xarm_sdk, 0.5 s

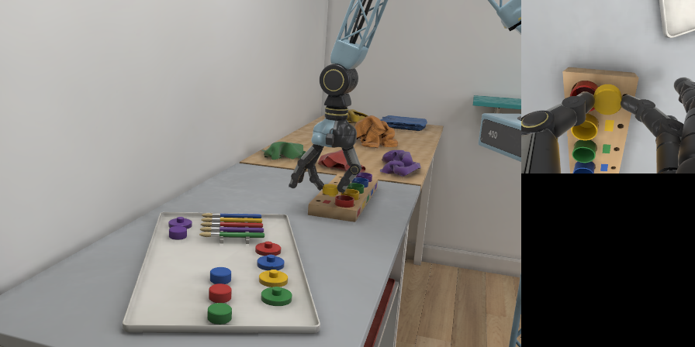R 494 -273 91, 1 0 -100, 88 -47 1, 34, tips 0 -30 176, 30 95 176, 0 27 177, -30 94 176. Base. Camera 962 1182 510, -18 -95 -25, -98 18 4
arm.set_servo_cartesian([493.7, -272.9, 90.7, 179.6, -0.1, 61.9])
arm.set_gripper_position(190)
arm.move_thumb(0.0, -30.3, 175.6)
arm.move_index(30.3, 95.2, 175.7)
arm.move_middle(0.0, 27.0, 177.4)
arm.move_ring(-30.3, 94.0, 175.9)
base.move(0.0, 0.0, 0.0)

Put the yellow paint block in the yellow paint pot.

arm.set_servo_cartesian([420.0, -327.1, 86.9, 179.4, 0.3, 59.7])
arm.set_gripper_position(107)
arm.move_thumb(0.0, -22.9, 173.7)
arm.move_index(30.3, 94.8, 175.9)
arm.move_middle(0.0, 15.4, 174.5)
arm.move_ring(-30.3, 94.1, 175.8)
base.move(0.1, 0.0, 0.0)
